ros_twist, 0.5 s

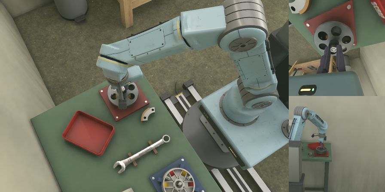R 473 -237 906, 0 1 -100, 99 -12 0, 16. Camera 590 115 1692, -20 -34 -92, -86 51 1

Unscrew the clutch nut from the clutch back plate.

twist: {linear: {x: -0.008, y: 0.013, z: 0.002}, angular: {x: -0.02, y: -0.01, z: 2.08}}
gripper: {position: 0.000}
